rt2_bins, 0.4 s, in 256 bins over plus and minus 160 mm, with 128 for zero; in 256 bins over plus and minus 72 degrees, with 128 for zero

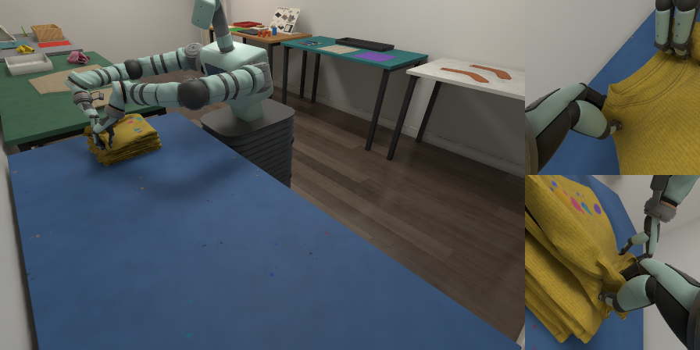R 651 -111 80, 20 14 -97, -5 99 14, 0, tips 19 36 103, 16 52 106, 3 46 105. L 643 29 78, 0 0 -100, -100 -3 0, 0, tips 10 -36 103, 19 -46 105, 4 -49 106. Base. Camera 792 1080 582, -52 -63 -57, -77 64 0

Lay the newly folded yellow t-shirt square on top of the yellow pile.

0 127 124 130 121 131 127 190 125 113 131 129 136 130 128 134 130 131 128 130 128 128 128 192 129 142 131 127 119 130 128 122 128 128 128 128
